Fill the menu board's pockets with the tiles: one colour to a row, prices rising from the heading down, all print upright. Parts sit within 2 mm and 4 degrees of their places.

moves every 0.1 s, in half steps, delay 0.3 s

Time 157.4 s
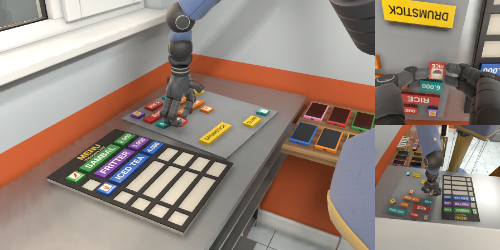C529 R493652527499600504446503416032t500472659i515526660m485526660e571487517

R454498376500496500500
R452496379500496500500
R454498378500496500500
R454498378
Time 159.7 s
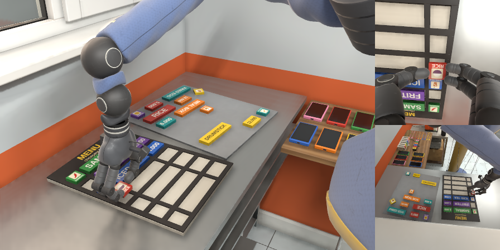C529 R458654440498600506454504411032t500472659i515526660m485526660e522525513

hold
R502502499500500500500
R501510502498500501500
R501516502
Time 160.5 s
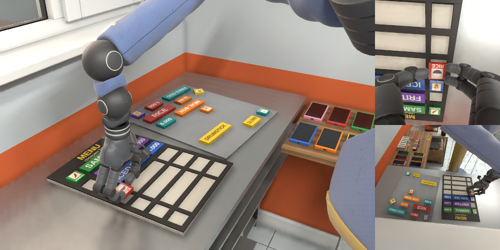C529 R459656441498600506454504411032t500472659i515526660m485526660e522526513

R504502494498500501500
R504502494495500497500
R503502501488500495500
R501502502489500497500
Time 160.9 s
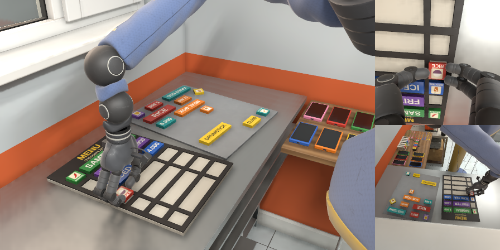C529 R458659441497600506454504411032t500472659i515526660m485526660e521526513

hold
R502498499
hold
hold
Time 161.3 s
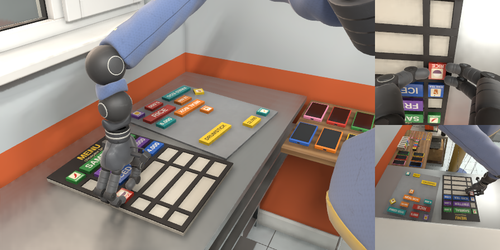C529 R459660441499600499454499411032t500472659i515526660m485526660e523524513

R502496499t500503499i500498499m500498499
R502494499t500501500i500499500m500499500
R502488499t500498500i500502500m500502500
R502482499t500497500i500503500m500503500
R503474503500498500500i500504500m500504500
R506466511499496498500
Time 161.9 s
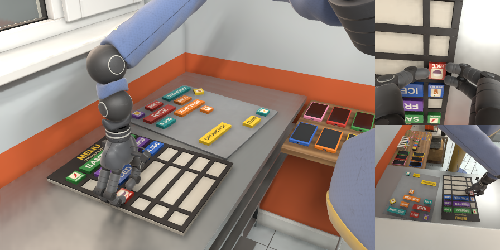C529 R459660441499600499454499411032t500471659i515526660m485526660e524524513

R507464529500490500500i500501500
R509466548500484500500
R513472572500474500500e553462514
R516478594500468500500t500501500e564458515
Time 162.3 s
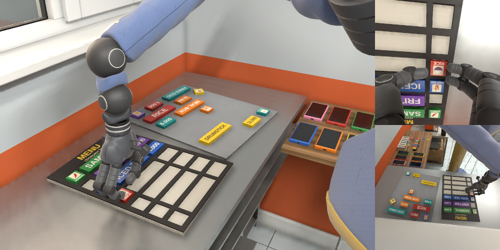C529 R459655442499600499455499411038t500469659i515529660m485529660e526522514

R517482612501462502500
R519486622503458501500
R520490628503456501500
R519494630502454499500
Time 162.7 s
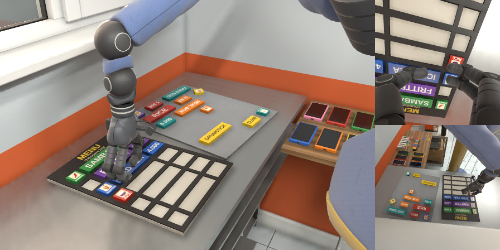C529 R461650457500600499471499404039t500469659i515530660m485530660e537514517

R521496630502454499500e540466502
R519496629503456501500e536472501
R519496629501456504500e529474499
R521496630503456501500e518476498
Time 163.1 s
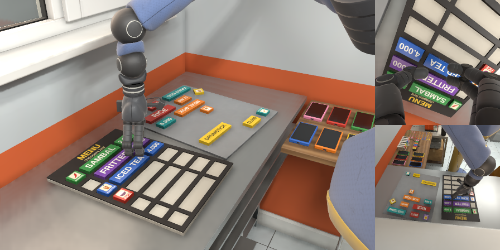C529 R464648483500600499502499400038t500469659i515530660m485530660e549503519

R520496628503456501500e508484498
R519496629503456501500
R519498630503454501500
R519502624503456501500
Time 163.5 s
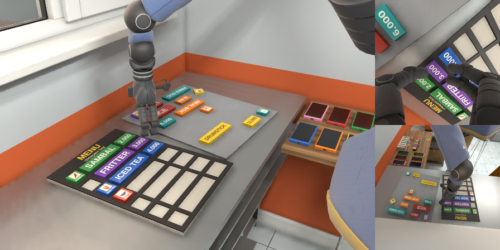C529 R468648511500600499534499406038t500469659i515530660m485530660e556496519

R519506618503458501500
R517508604503462501500e475516500
R513510586503470501500e475524502
R511512566503478501500
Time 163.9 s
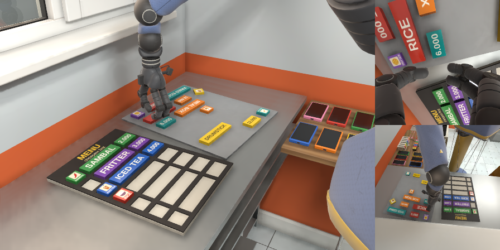C529 R471649538500600499562499422038t500469659i515530660m485530660e556493518

R508510544504484501500
R506508525504490501500
R503504510
R503500501500498500500
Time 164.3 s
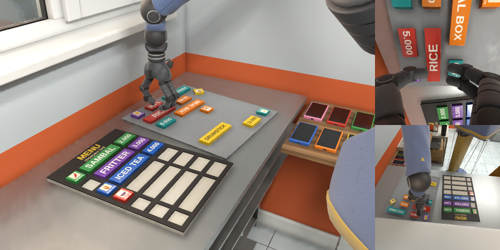C529 R474651557500600499578499438038t500469659i515530660m485530660e553495518

R501498497500500500500
hold
R501498497
R502506499
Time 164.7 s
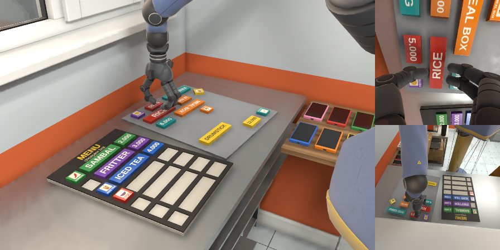C529 R475653561500600500581500442038t500469659i515530660m485530660e551495518

R502516499
R502524499
R502526499
R502522499
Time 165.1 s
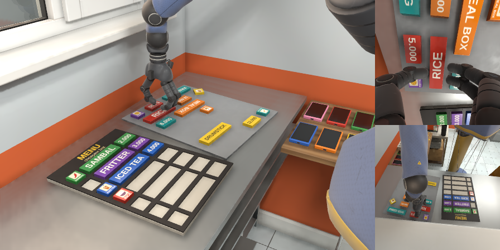C529 R475654561500600500581500442038t500469659i515530660m485530660e551496518

R502516499
hold
hold
R501496497
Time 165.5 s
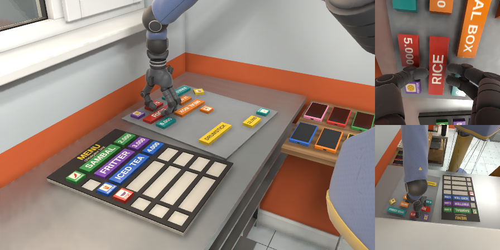C529 R474660561500600500581500442038t500469659i515530660m485530660e548499518

hold
hold
hold
hold
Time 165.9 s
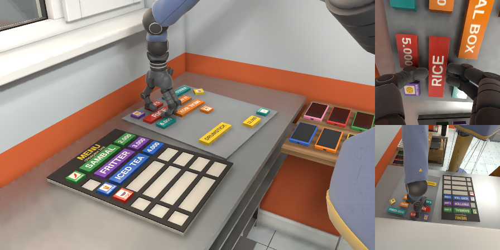C529 R475661561500600500581500442038t500469659i515530660m485530660e548499518

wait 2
Rt500505500i500495500m500495500
hold
Ri500495500m500495500
Rt500499499i500499499m500499499
Rt500502498i500498499m500498499
Rt500503497i500497498m500497498
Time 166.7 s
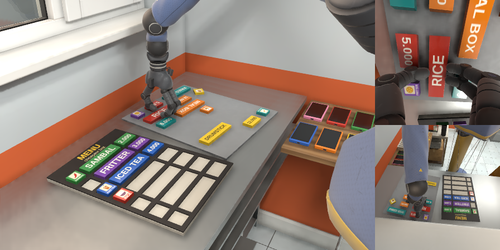C529 R474661561500600500581500442033t500472659i515527661m485527661e548500518

R499492498m500498499
R501484497t500505498i500496499m500496499
R503476495
R503472491t500506498i500495499
R501472477i500495498m500495498
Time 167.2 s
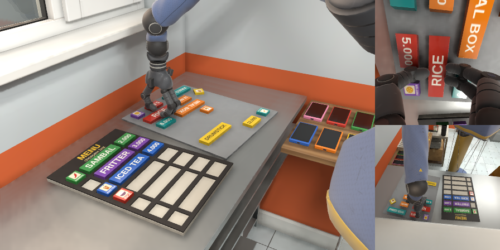C529 R474661561500600500581500442032t500471658i515526660m485526660e548499518

R500476462500498500500
R499478444
R498482423501496502500e515496501
R498486404
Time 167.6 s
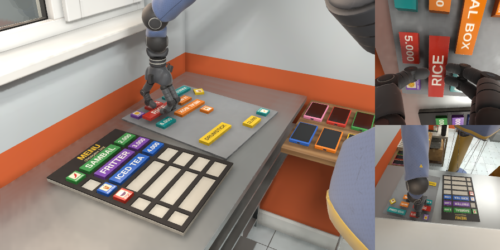C529 R474656559500600500581500442032t500472659i515526660m485526660e550496518

R498488389499496503500
R497492381498494501500
R497496381499494503500
R497498381501496502500e499510503
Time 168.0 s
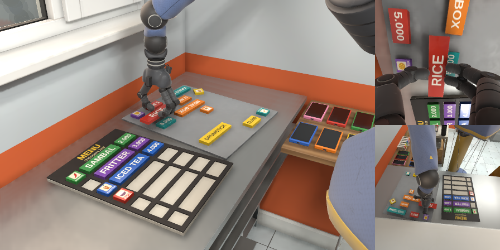C529 R474653544499600501583501444032t500472659i515526660m485526660e555493518

R497498381499496503500e497516503
R497496381498494501500
R497496379
R497498379500496500500
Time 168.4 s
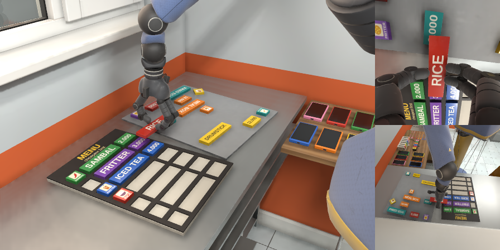C529 R473652520497600502585503447032t500472659i515526660m485526660e556491517

R497500379501494502500
R497498385e476532504
R498498396498496501500
R498500410498496501500
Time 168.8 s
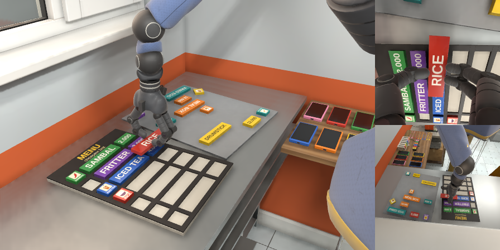C529 R472652495497600502586504450032t500472659i515526660m485526660e553494518

R500500429
R501500445500498500500
R501500464
R502500480
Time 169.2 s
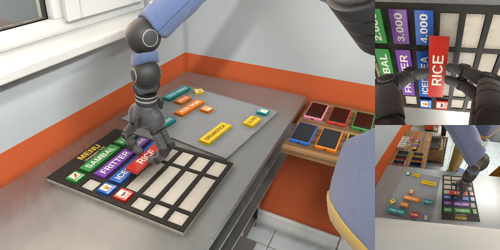C529 R471653473496600502588505453032t500472659i515526660m485526660e548500518

R502496493
hold
R502496499
hold
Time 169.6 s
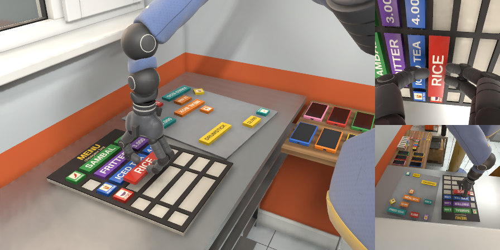C529 R471653465496600502588505453032t500472659i515526660m485526660e544503518

R502502499
R504512499498500501500
R504518499
R504516499
R504512499
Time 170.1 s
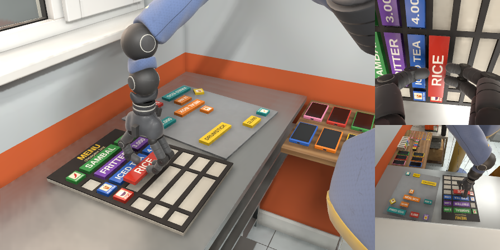C529 R471654465496600502588505453032t500472659i515526660m485526660e544503518

R503508497
R503504497
R504500499
R504500501499500496500
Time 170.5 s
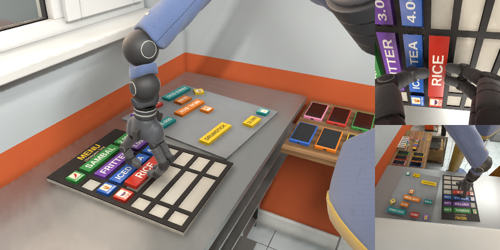C529 R471658465496600501588504453032t500472659i515526660m485526660e542505518

R502502499499500492500
R499504498499500492500
hold
hold
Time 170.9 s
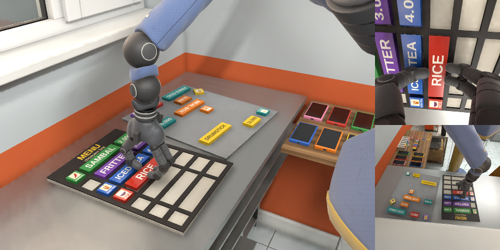C529 R471659465496600500588503453032t500472659i515526660m485526660e542505518

Rt500505498i500496499m500496499
R502496499t500502500i500499500m500499500
R502490499t500499500i500501500m500501500
R502482499t500497500i500502500m500502500
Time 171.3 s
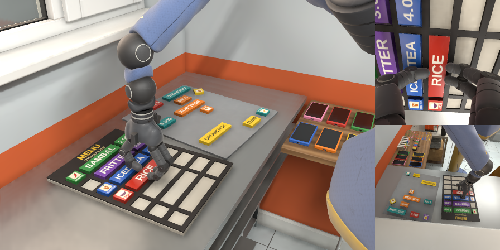C529 R471660465500600500588500453032t500472659i515526660m485526660e540507517

R501472504t500496500i500503500m500503500
R502466512t500498500i500503500m500503500
R498464526
R495466542500502500500
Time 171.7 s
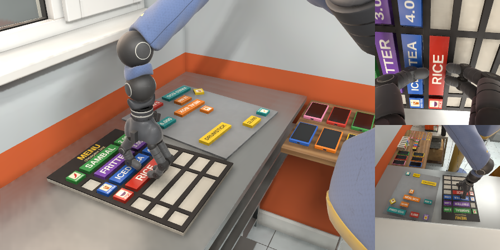C529 R471658465500600500588500453035t500470659i515527660m485527660e540506517

R489472564501504502500e530480503
R487478582501506502500
R483482598501506504500
R483486609503506503500
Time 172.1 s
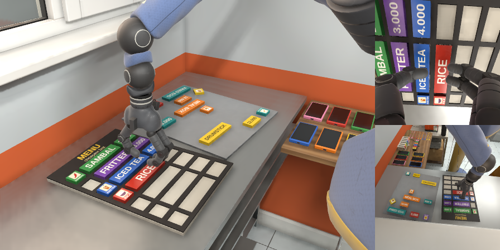C529 R470651472500600500588500452038t500469659i515530660m485530661e545502518

R482490613503506503500
R481494616501506504500e511496501
R481496616501506504500e504502501
R481496616503506503500e498506501
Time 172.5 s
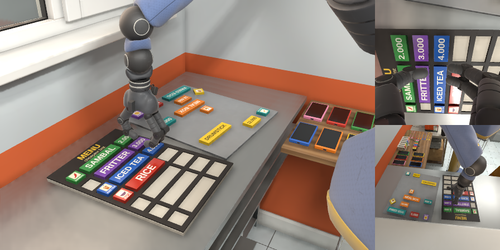C529 R466648493498600501586502449038t500469659i515530660m485530661e551497518

R482496613504506505500e492510501
R481496611504506505500
R481498611504506505500
R481502611503508503500
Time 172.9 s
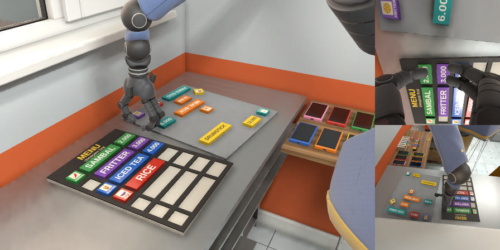C529 R461648518497600501584504445038t500469659i515530660m485530661e552495518

R483506604503508503500
R486508593503506503500
R489510575503504503500
R491512557
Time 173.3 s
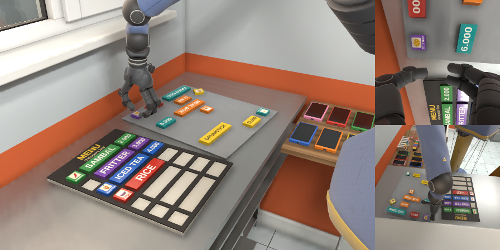C529 R457649542495600503580506441038t500469659i515530660m485530660e550497518

R495512537503502503500
R499510521
R501504508
R501498502
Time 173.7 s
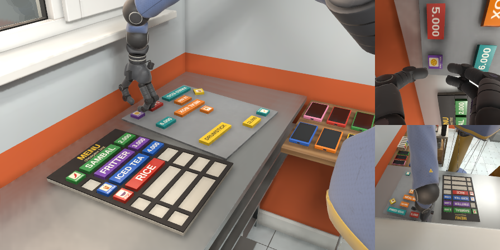C529 R454652557493600503579507439038t500469659i515530660m485530660e545501518

hold
hold
R504506499500494500500
R506518498502490499500
R504524499502490499500
